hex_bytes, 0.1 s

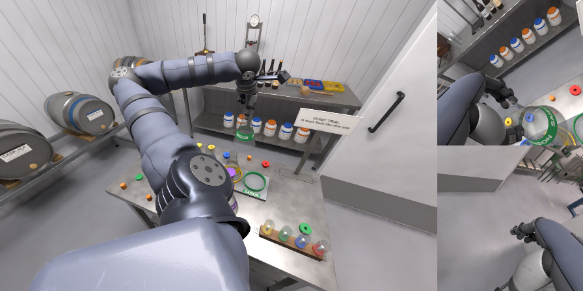R 470 249 -39, 0 100 0, 96 0 27, 96, tips 15 -12 123, 21 106 124, 4 106 125, -13 107 122, -28 104 102. L 118 285 522, -1 100 0, -32 0 -95, 34, tips 15 -22 124, 24 -70 125, 6 -72 125, -10 -42 56, -22 -41 51. Head 75 41. Camera 693, 0 66 75, 100 0 0

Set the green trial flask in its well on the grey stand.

8008008008008008000008008008008008008008008008008008008008008008008C18188F58057FB8C5CD3800800800800800800800800800800800800800800800800800
